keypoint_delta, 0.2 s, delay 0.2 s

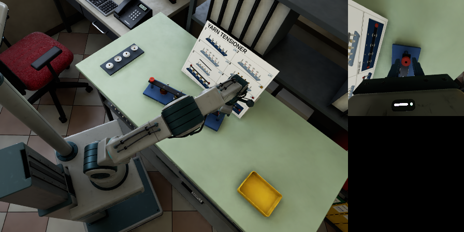R 295 941 507, -1 100 0, -26 0 -97, 33. Base. Camera 1040, 7 89 45, 100 -7 0

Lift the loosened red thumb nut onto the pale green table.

R499499500537501468466500530 B500500500
